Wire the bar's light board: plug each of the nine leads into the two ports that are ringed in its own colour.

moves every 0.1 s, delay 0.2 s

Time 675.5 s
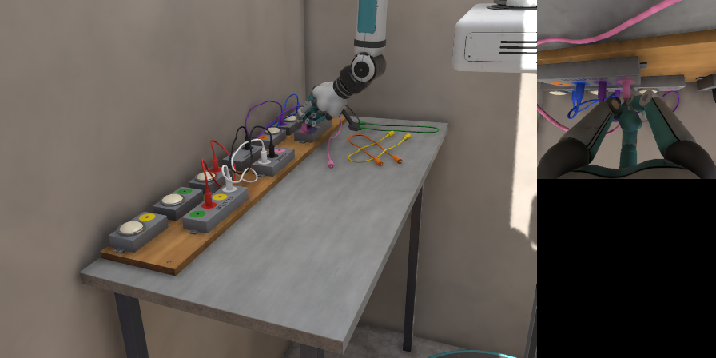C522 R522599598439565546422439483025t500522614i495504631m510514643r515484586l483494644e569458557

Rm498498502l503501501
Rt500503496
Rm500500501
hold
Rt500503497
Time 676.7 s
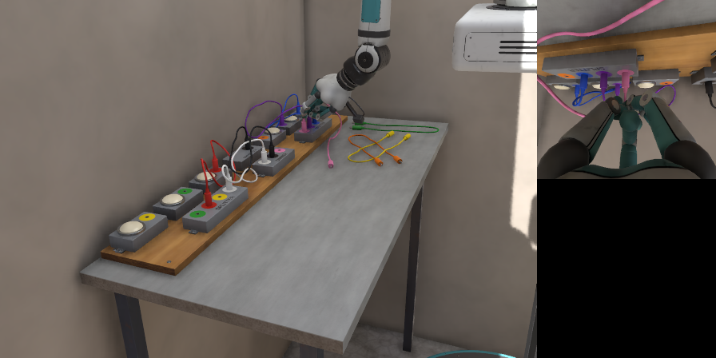C522 R525592594441567545421441484022t500521614i495504631m508511647r515484586l486495647e571452555

R523458463492497483500
R524460461491497481500t500503497
R523464461491497481500t500503497i490501489
R518473469492497485500
R512483479493498489500
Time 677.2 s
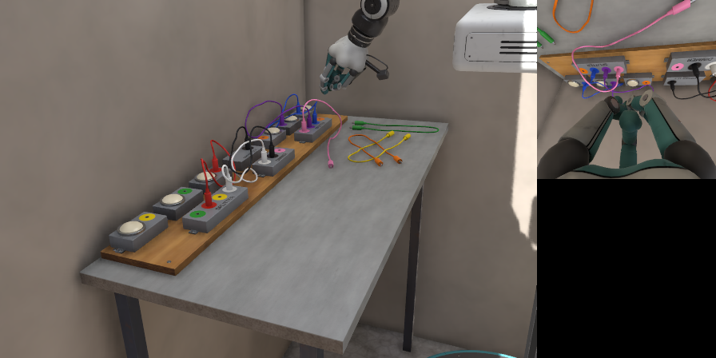C522 R538571575461586534408463487022t500521614i495504630m508511647r515483586l486495647e583423532

R509488486495499491500t500503496
R508489487495499492500
R508489485495498493500
R510486480493498491500i490501489
R516478470489498486500
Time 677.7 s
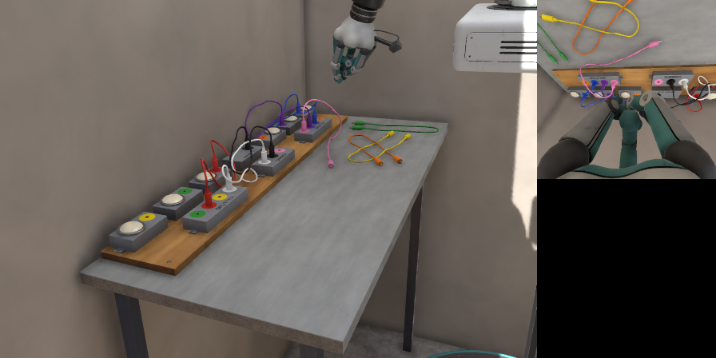C522 R544563565477594523403480487022t500521614i495504631m508511647r515483586l486495647e592414518

R519473463486497482500t500503497
R519473463485496482500
R517478468487497485500
R513484476491497491500
R510490484495498496500t500503495
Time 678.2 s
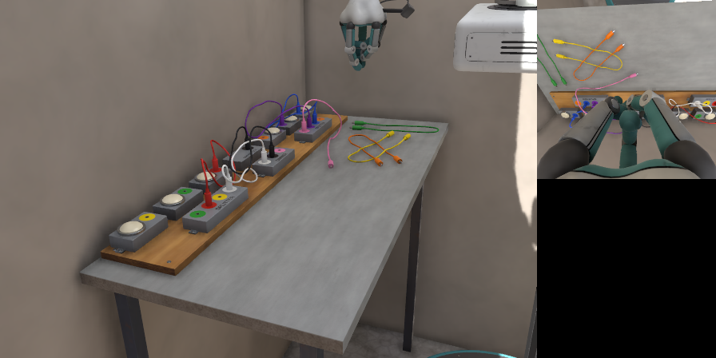C522 R553551547502600502401502483022t500521614i495504631m508511647r515483586l486495647e601409507

R505495492498499498500
R502498498
Rt500503496
Rt500503497
hold
